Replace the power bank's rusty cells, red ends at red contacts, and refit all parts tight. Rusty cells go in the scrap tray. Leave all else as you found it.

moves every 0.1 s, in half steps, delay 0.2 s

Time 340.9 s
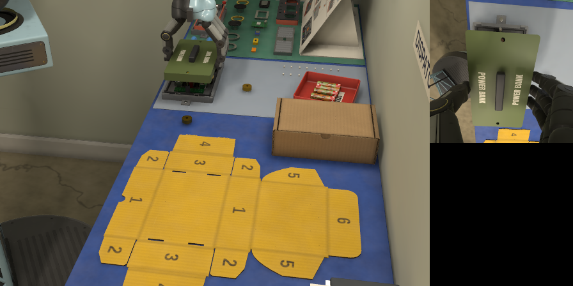C534 R484675614500600500599500486117t500426676i530566678m500566678r470566678e433503596

R502500502
R500500498
hold
hold
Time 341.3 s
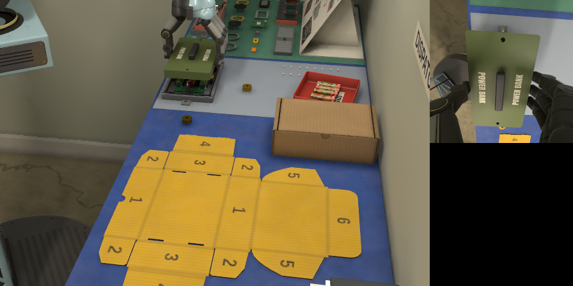C534 R484676617500600500599500485117t500426676i530566678m500566678r470566678e434503597

hold
hold
R500498498
hold
hold
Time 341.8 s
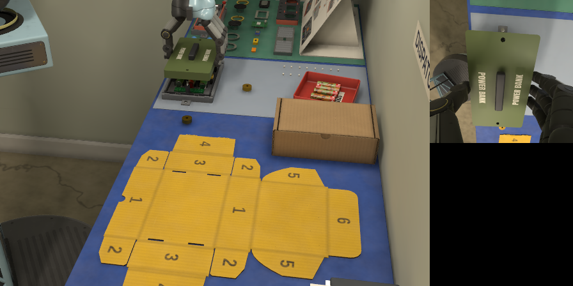C534 R483676617500600500599500485117t500426676i530566678m500566678r470566678e434503597

R500500500
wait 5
R500514500
R498528502
R498536502
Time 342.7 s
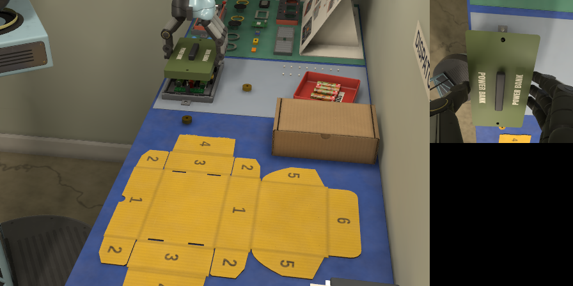C534 R484676617500600500599500485117t500426676i530566678m500566678r470566678e434504597

R500530502
R500522500
R500516500
R500508500
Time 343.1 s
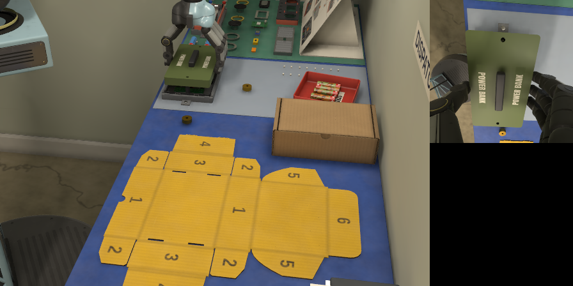C534 R483682617500600500599500485117t500426676i530566678m500566678r470566678e439508599

hold
hold
R500506500
R500512500
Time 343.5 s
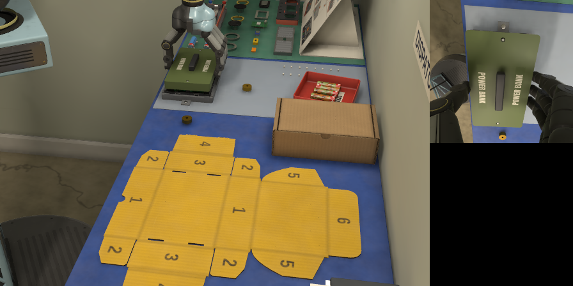C534 R483684617500600500599500485117t500426676i530566678m500566678r470566678e440508600

R500514500
R500512500
hold
hold
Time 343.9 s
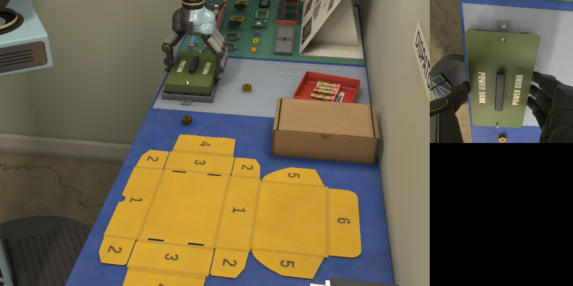C534 R483686617500600500599500485117t500426676i530566678m500566678r470566678e442510601

hold
R500502500t500511502i500494501m500494501r500495501
R498502500t500504500i500498500m500498500r500498500
Rt500499500i500501500m500501500r500501500
hold
Rt500499500i500501500m500501500r500501500
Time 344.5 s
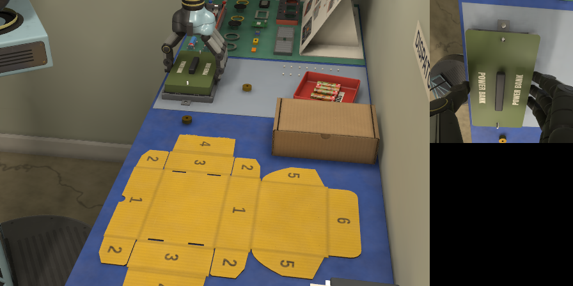C534 R483687617500600500599500485119t500425676i530567678m500567678r470567678e442510601

Ri500501500m500501500r500501500
Rt500497500i500503500m500503500r500503500
Rt500494500i500507500m500508500r500507500
Ri500508500m500508500r500508500
Rt500499500
hold
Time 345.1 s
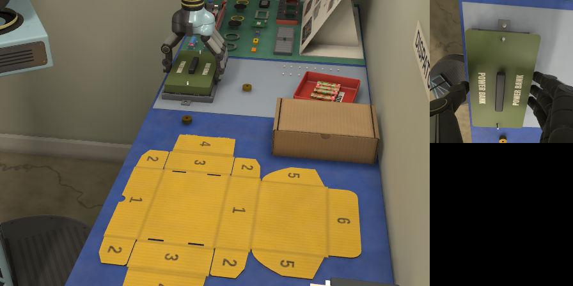C534 R483687617500600500599500485129t500420676i530573678m500573678r470572678e442510601

Rt500502500
hold
R498500500
R494496500
R494478500
R498458500
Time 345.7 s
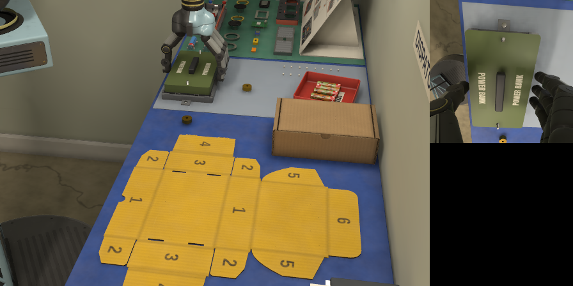C534 R483687617500600500599500485132t500421676i530576678m500576678r470576678e441510601

R500448500t500501500
R500454498
R500472500
R500490500
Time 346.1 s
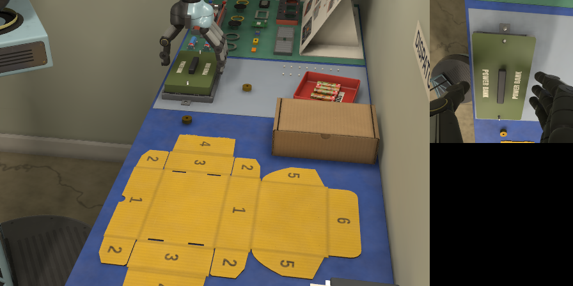C534 R482679617501600500599499485132t500421676i530577678m500576678r470576678e435504598

hold
hold
hold
R500492500500496500500t500504500i500496500m500496500r500497500
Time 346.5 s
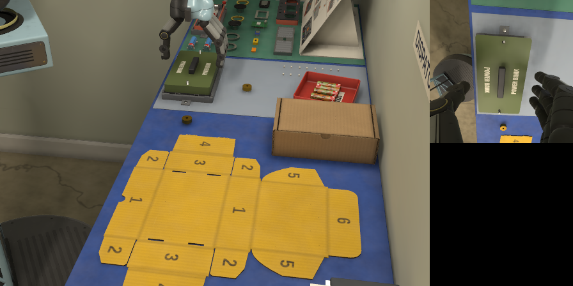C534 R483677617500600500599500485131t500422676i530577678m500576678r470576678e434504598

R502484498500494500500t500507500i500493500m500492500r500493500e495492482
R508478496500484500500t500510500i500490500m500489500r500490500e495490476
R514480493500476500500t500510500i500489500m500488500r500489500
R520486495500464500500t500508500i500488500m500489500r500489500
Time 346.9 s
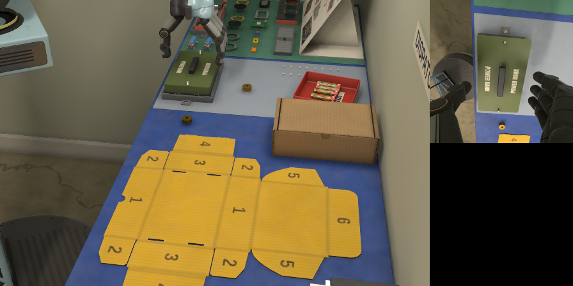C534 R483674617500600500600500490119t500427676i530570678m500569678r470570678e433502595

R522490493500456500500t500506500i500488500m500489500r500489500
R526494491500450500500t500506500i500488500m500489500r500488500
R528498489500448500500t500507500i500488500m500488500r500488500
R528500491500446500500t500508500i500488500m500488500r500488500
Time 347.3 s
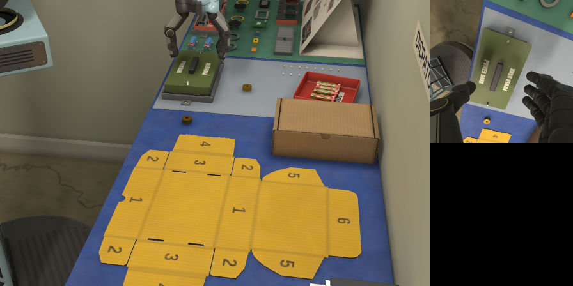C534 R487672616500600500598500519098t500435676i530556678m500556678r470557678e435502590

R528500491500446500500t500510500i500488500m500488500r500488500
R528500489498446500500t500510500i500488500m500488500r500488500
R530500489498446500500t500510500i500488500m500488500r500488500
R528500491500446500500t500510500i500488500m500488500r500488500
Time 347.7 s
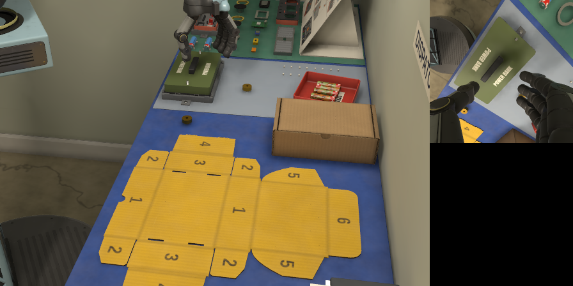C534 R493672614500600500584500554074t500444676i530542678m500542678r470542678e439504584

R528500491500446500500t500511500i500488500m500489500r500488500
R528500491500446500500t500512500i500495500m500496500r500495500
R528500491500446500500t500512500i500495500m500496500r500495500
R528500489500446500500t500512500m500497500r500497500
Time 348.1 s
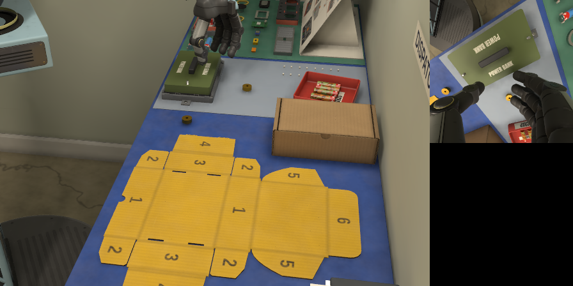C534 R498672612500600500558500582050t500456676i530529678m500530678r470529678e444506578

R530500489500446500500t500512500
R528500491500446500500t500503500i500498500r500497500
R528500491500446500500t500501500i500499500r500499500
R528500491500446500500t500502500
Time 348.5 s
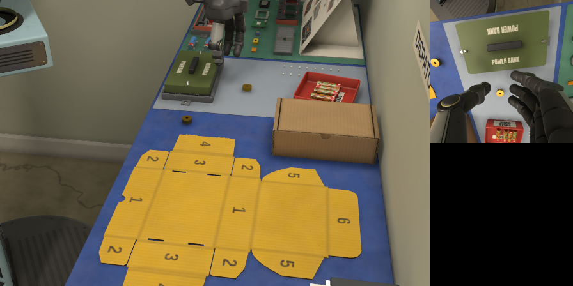C534 R504672610500600500523500597036t500468676i530527678m500527678r470527678e448509571

R528500491500446500500t500503499r500499500
R528500491500446500500t500508498i500497499m500497499r500497499
R528502489500446500500t500502500i500501500m500500501r500501500
R528504489500446500500t500503500i500499500m500499500r500499500
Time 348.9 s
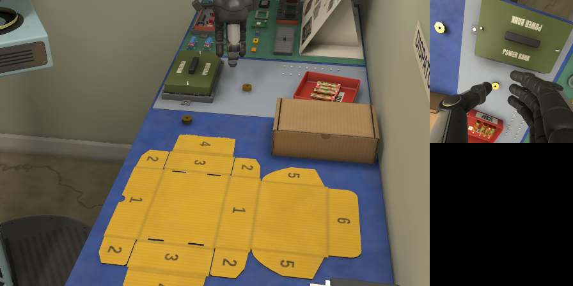C534 R510672608500600500485500599033t500470675i530526678m500526678r470525678e452512564

R530508491500446498500t500499501i500502501m500501501r500502501
R526514491500446500500r500501500
R526520491500448500500i500501500
R524528491500456500500r500501500e531534469
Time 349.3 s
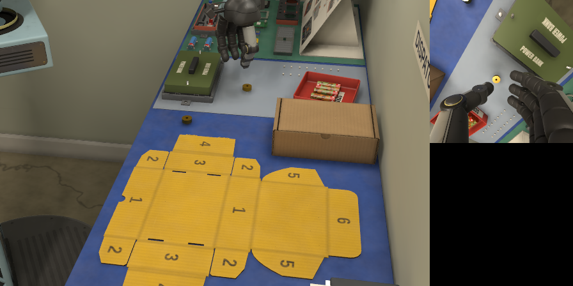C534 R515673606500600500450500586032t500471676i530526678m500526678r470526678e457516558

R520532495500464498500
R512534495500476498500
R506532498500486500500
R502524500500494500500
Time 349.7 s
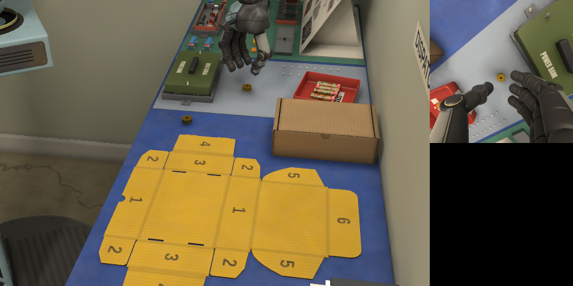C534 R519680605500600500429500570032t500471676i530527678m500527678r470526678e462523553

R502516500
R500508500
R500504500
hold
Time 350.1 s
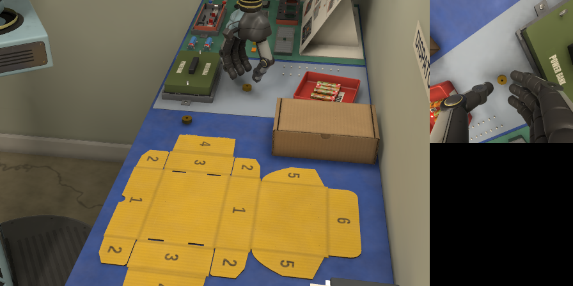C534 R519683604500600500427500568032t500471676i530527678m500527678r470526678e465525554

hold
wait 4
R498514498
R498530498
R498540498
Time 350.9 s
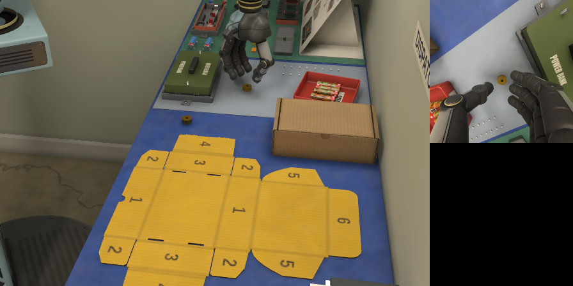C534 R519684604500600500427500568032t500471676i530527678m500527678r470526678e465526554

R500536500
R500528500
R500520500
hold
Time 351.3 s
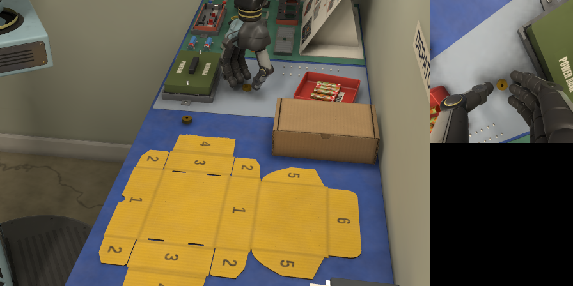C534 R519691604500600500427500568032t500471676i530527678m500527678r470526678e468530556

hold
hold
Rt500503500i500497500m500497500r500497500
Rt500505500i500496500m500495500r500495500
R500504500500498500500i500496500
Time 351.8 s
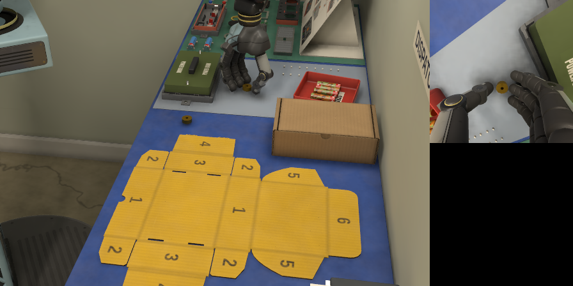C534 R519692604500600500427500568032t500471676i530527678m500526678r470526678e469530556

Rt500505500i500496500m500495500r500495500
Rt500502500i500499500m500498500r500499500
R500504498t500508498i500496499m500495499r500496499
Rt500513495i500494498m500491498r500493498
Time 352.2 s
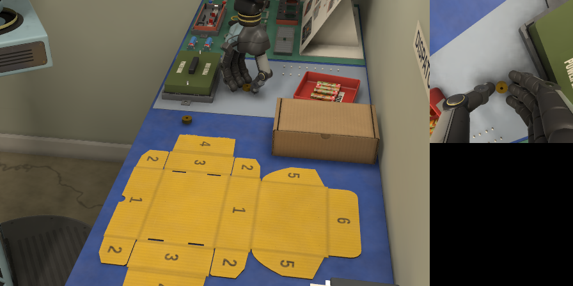C534 R519692604500600500426500568025t500476676i530522678m500524678r470521678e469531555

R500500498t500515494i500493498m500490497r500492497
R500486498i500494498m500489497r500494498
R500464500t500509497i500496499m500487496
R498432500t500507498i500498500r500499500
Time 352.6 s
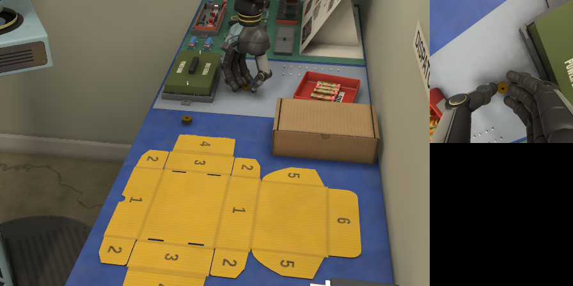C534 R519692604500600500426500568020t500482674i530516676m500525679r470514676e468530555

R496410502500498500500t500506498
R489410513500482500500t500505499i500501501m500487497r500501501
R475428527500460500500t500504499m500490497
R458458546498430500500t500503500i500502501r500502501
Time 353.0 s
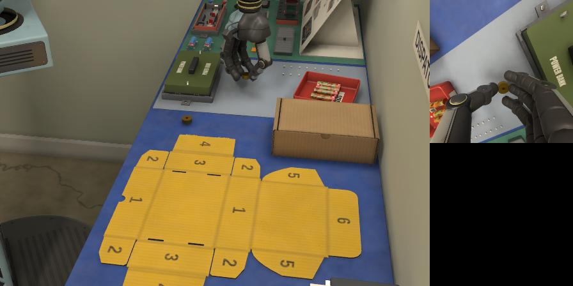C534 R519678604500600500426500567020t500482674i530514676m500525679r470513675e461521552

R445480561498406500500t500502500i500503501m500492498r500502501
R433496571498392502500t500501500i500503501m500493498r500503501e510512490
R431500573500388502500t500501500i500503501m500494499r500503501
R431500573500386502500t500500499
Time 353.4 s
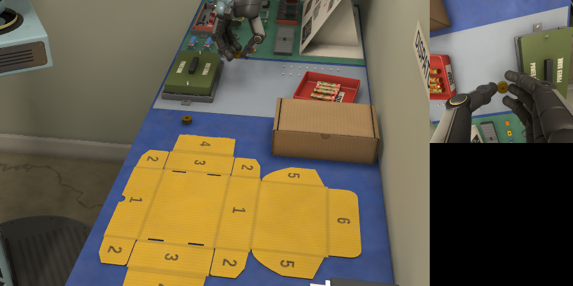C534 R510670614501600500402501521021t500480675i530516677m500524679r470515677e459519551

R431500575500386500500i500502501m500495499r500502501
R431500575500386502500t500501500m500496499
R435500571500392502500
R447500558500410502500t500504499i500500499m500495498
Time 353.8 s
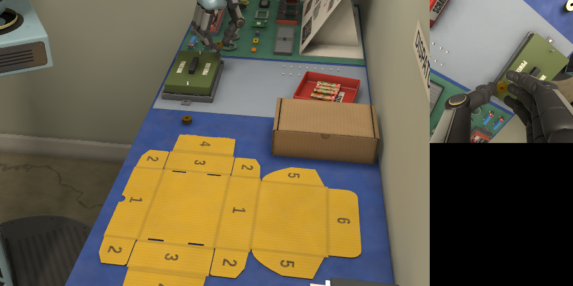C534 R496670629501600500416500445022t500478676i530518678m500523679r470517678e462523551

R460500544500432500500t500504499e520522507
R477500523500462500500r500499500e514516501
R490500508t500503500i500500501m500496499
hold
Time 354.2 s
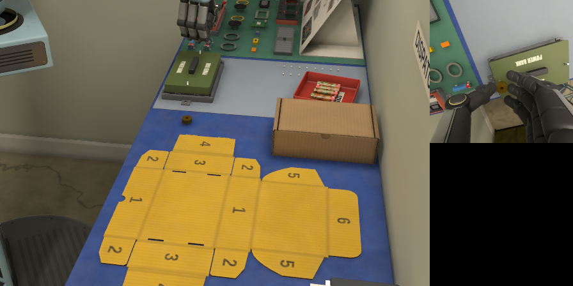C534 R486670640500600500461500408021t500478676i530518677m500522678r470518678e466527553

R500500500t500502499
Rr500501500
Rt500502499m500496499
R500502500i500501500
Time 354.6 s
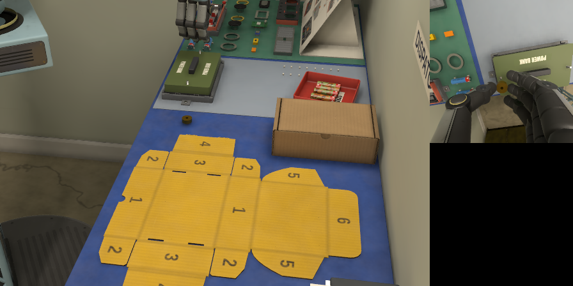C534 R486670640500600500463500407022t500478676i530519678m500523679r470517678e466528553

R500518502m500497499
R500536504
R500544504t500501500
R502538502
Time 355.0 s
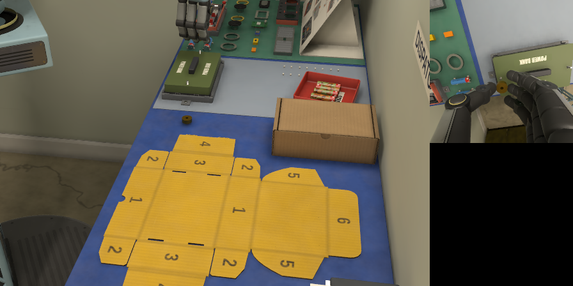C534 R486672640500600500462500407022t500478676i530519678m500523679r470518678e468530554

R502526502
R500520500
R500512500t500502499
hold
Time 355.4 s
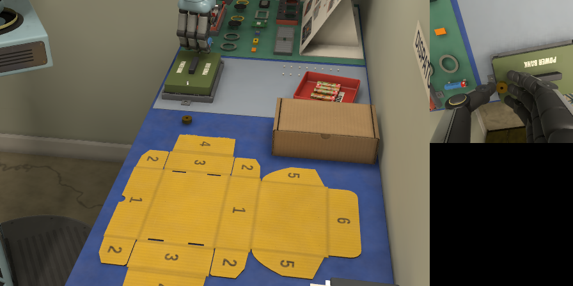C534 R486680641500600500462500407022t500477676i530519678m500523679r470518678e471533557

hold
hold
R500500498500508500500
R500500498500540500500
R500500498502574500500
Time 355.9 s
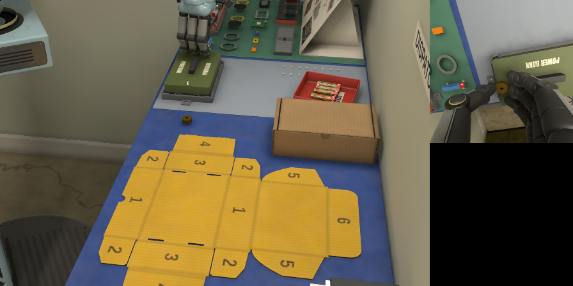C534 R486681641500600500462500407022t500477676i530519678m500523678r470518678e471533557

R500500498500594500500e479470531
R500500498500598500500t500503499i500499500
R500500500500598500500t500504499
R500498500500600500500r500499500
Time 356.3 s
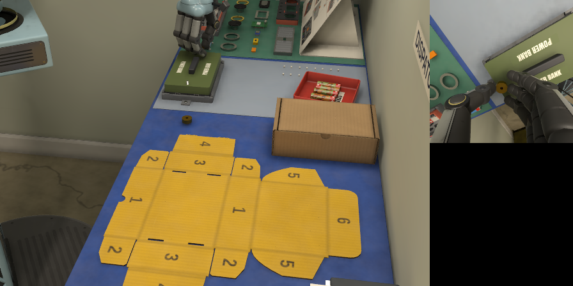C534 R486681641500600500422500437022t500477676i530519678m500522678r470518678e467528563

R500500500500602500500
R500500500500604500500
R500500500500606500500
R500498498500606500500t500502500i500501500r500501500
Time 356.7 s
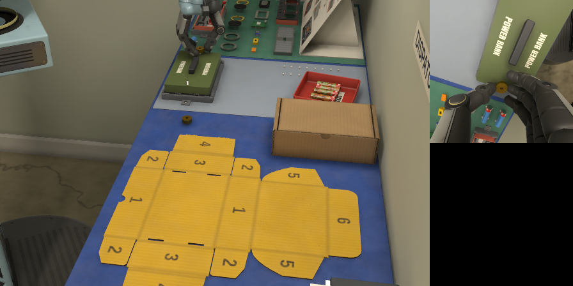C534 R486681641500600500400500502021t500478676i530519678m500522678r470517678e462521572

R500500500500606500500e474478541
R500500500500606500500
R500500500500608500500t500502499
R500498500500612498500
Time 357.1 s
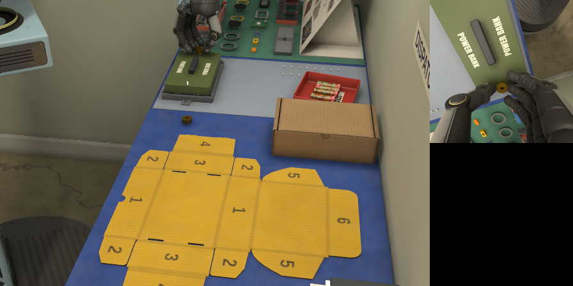C534 R486681641500600500427500569022t500477676i530519678m500522678r470518678e456517581

R498500500500614500500
R500500500502616500500
R500500500502616500500
R500498500500616500500
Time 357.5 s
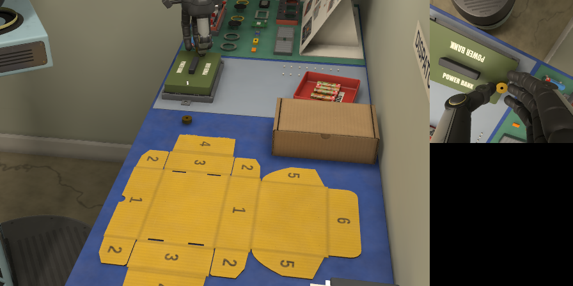C534 R486681640500600500497500600022t500477676i530519678m500523678r470518678e450513591

R500498500500616500500
R500500500500618500500
R500500500500618500500t500503499
R500500500500616500500i500499500
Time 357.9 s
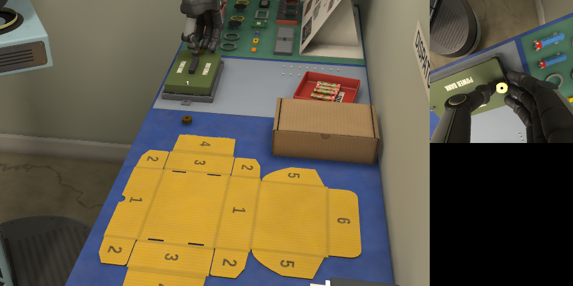C534 R486681640500600500570500571022t500477676i530519678m500523678r470518678e443511601

R500500500500616500500
R500500500500616500500
R502500500500618500500
R502500500500618500500
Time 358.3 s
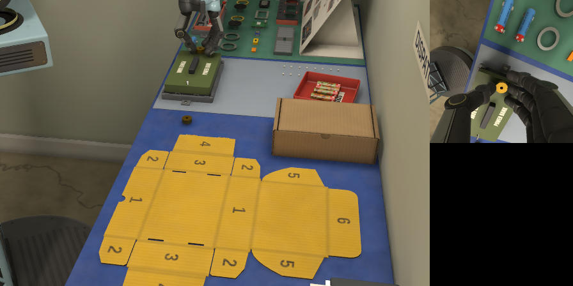C534 R486681640500600500600500497022t500477676i530519678m500522678r470518678e437511610

R500500500500616500500
R500500498500616500500m500498500
R500500498500616500500
R500500498500616500500e470510547
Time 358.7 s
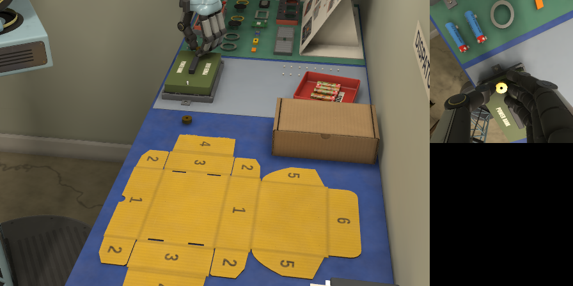C534 R486681640500600500567500426022t500477676i530519678m500522678r470518678e431512620

R502500498498616500500
R502500498498618500500t500503499i500501500
R500502500500618500500
R500502498500616500500
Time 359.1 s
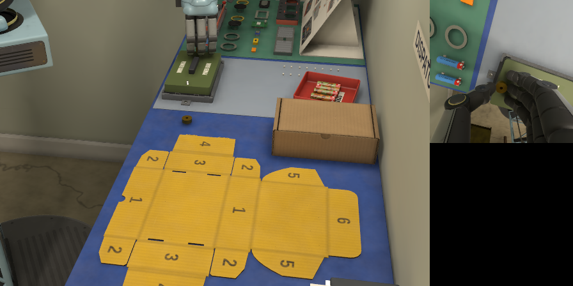C534 R487681640500600500492500400022t500476676i530519678m500522679r470518678e424514630

R500500498500614500500
R500500498500612500500
R500502498500608500500
R500502498500596500500t500504499
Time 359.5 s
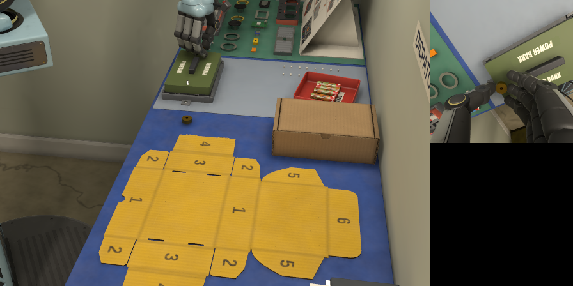C534 R487681640500600500422500437022t500477676i530519678m500522679r470518678e418518640

R500500500498560500500i500499500
R498500500500524500500
R500500498500504500500t500503499
hold
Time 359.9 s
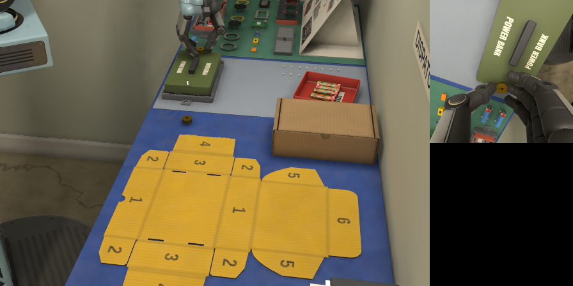C534 R487681640500600500401500487021t500477676i530519678m500522679r470518678e413521646

Rt500502499i500501500
Rt500501500m500498500
R500500500500498500500t500501500i500501500m500499500
R500498500t500499500m500501500
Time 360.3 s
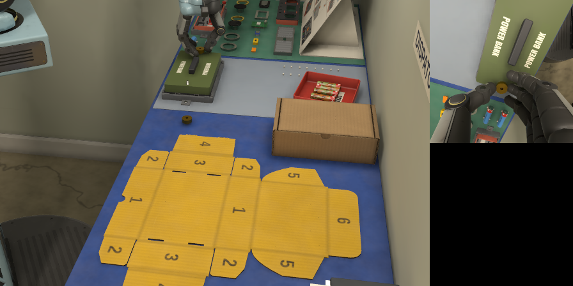C534 R487681640500600500401500487022t500477676i530519678m500522679r470518678e414521646

R500496500500496500500r500501500
R500496500500480500500t500499500i500501500m500502500r500502500
R500496500500444500500t500498500i500502500r500503500
R500498498500412500500t500496500i500505500m500504500r500505500
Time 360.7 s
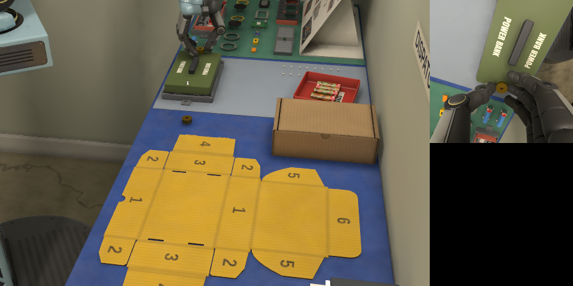C534 R487680640500600500402500482024t500476676i530520678m500523679r470519678e414521645

R500498498500394500500t500495500i500506500m500503499r500506500
R500498500500388500500t500497500m500502499r500505500e536474444
R500498502500386500500
R502498500500386500500
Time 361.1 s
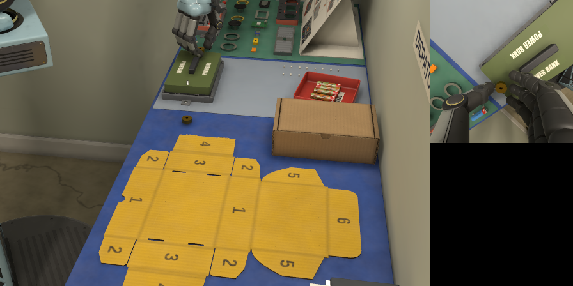C534 R486680640500600500435500424031t500472676i530525678m500527678r470524678e419516636

R500498500500384500500r500501500
R500498500500384500500m500499500
R500500500500384500500
R500500500500384500500
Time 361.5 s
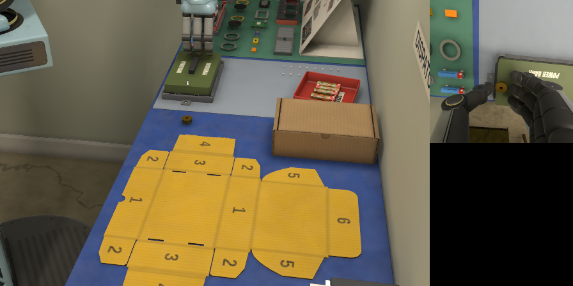C534 R487680640500600500509500400031t500472676i530526678m500527678r470526678e426513626

R500500500500382500500
R500500498500382500500
R500500498500384500500
R500500500500384500500
